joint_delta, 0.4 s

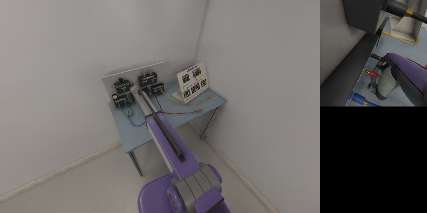R joints -5 86 217 -25 -70 104, 835 12 44, 33 27 -91, 11 -96 -25, 0, tips 17 36 103, 20 60 104, 7 32 70, -8 28 64, -17 31 56. Torso joints 634. Base. Camera 32 142 775, 65 -26 -72, -37 -93 0

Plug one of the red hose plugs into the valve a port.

R498501509500498501500t502512492i503485490m500500500r500500499l500500501 B500500500
